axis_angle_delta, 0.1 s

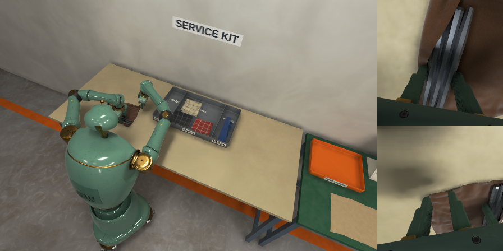R 611 33 81, -3 23 -97, -99 -13 1, 26. L 475 135 16, 0 1 -100, 100 -3 0, 41. Base. Camera -350 -621 1287, 60 17 -78, 36 -93 7

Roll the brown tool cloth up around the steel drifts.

right position: 0.0 0.0 0.0
left position: 0.2 0.0 0.1; rotation: 0.02 -0.97 -0.24 0.1; gripper: 3.1
base: 0.0 0.0 0.0
